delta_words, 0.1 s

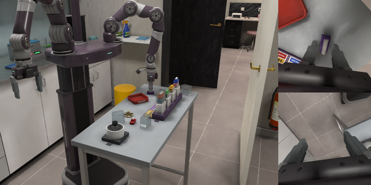R -492 433 1078, 0 100 0, 67 0 74, 94. L 76 659 1682, 0 100 0, 2 0 100, 40. Base. Camera 696, 0 38 93, 100 1 0

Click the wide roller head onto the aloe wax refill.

R down 1 tipaway 0 L down 19 tipaway 1
